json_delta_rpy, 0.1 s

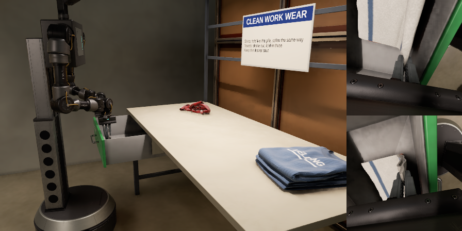R 276 -76 772, 3 0 -100, -98 -20 -3, 5. L 225 173 771, 3 1 -100, -98 -20 -3, 6. Base. Camera 432 -1898 1340, 15 96 -24, 99 -16 -1

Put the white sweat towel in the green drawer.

{"right": {"position": {"x": 7.2, "y": 1.1, "z": -2.8}, "rotation": {"roll": -0.1, "pitch": 0.2, "yaw": 0.0}, "grip": 0.00}, "left": {"position": {"x": 7.1, "y": 1.1, "z": -2.1}, "rotation": {"roll": 0.0, "pitch": 0.6, "yaw": 0.0}}}
